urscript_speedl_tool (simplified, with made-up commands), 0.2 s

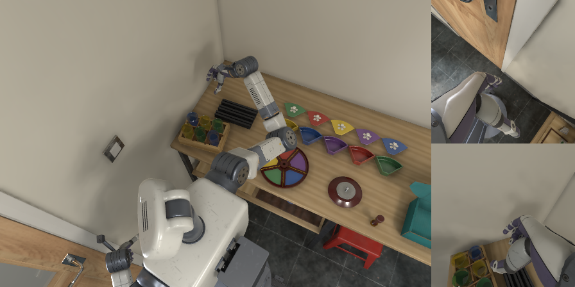R -135 1135 874, -49 84 -24, -43 1 90, 44, tips 15 6 124, 15 88 125, 7 43 74, -10 40 66, -21 39 59. L -484 1334 240, 28 70 66, 66 -64 40, 96, tips 15 12 123, 21 -106 124, 4 -106 125, -13 -107 122, -28 -104 102. Base. Camera 1430, -9 89 45, 99 10 0

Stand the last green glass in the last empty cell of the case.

halt
